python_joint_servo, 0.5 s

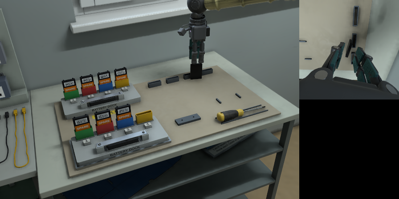R joints 116 45 54 79 112 78 -30, 868 -395 117, 0 0 -100, 82 -57 0, 35. Torso joints 501. Base. Camera 71 503 667, 66 -52 -54, -64 -76 -5
arm.servo_j([2.025, 0.787, 0.940, 1.378, 1.947, 1.354, -0.521])
arm.gripper.move(0.035)
torso.move(0.501)
base.move(0.000, 0.000, 0.000)

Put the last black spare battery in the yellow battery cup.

arm.servo_j([2.012, 0.790, 0.934, 1.387, 1.938, 1.328, -0.499])
arm.gripper.move(0.021)
